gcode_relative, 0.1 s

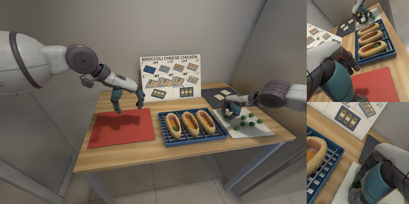R 646 -492 899, 0 0 -100, 100 0 0, 8, tips 21 37 153, 24 78 155, 9 53 89. L 639 35 1029, -1 1 -100, -29 96 1, 67, tips 22 -14 153, 30 -101 155, 6 -102 155. Base. Camera 233 -12 1367, 78 -11 -62, -14 -99 0

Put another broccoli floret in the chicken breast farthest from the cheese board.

T1 G91 G1 X0.2 Y0.9 Z14.3 A0.0 B0.0 C0.0 S0.0
T1 M100 (thumb) 0.1 -1.2 0.7
T2 G91 G1 X0.0 Y0.0 Z0.0 A0.0 B0.0 C0.0 S67.6
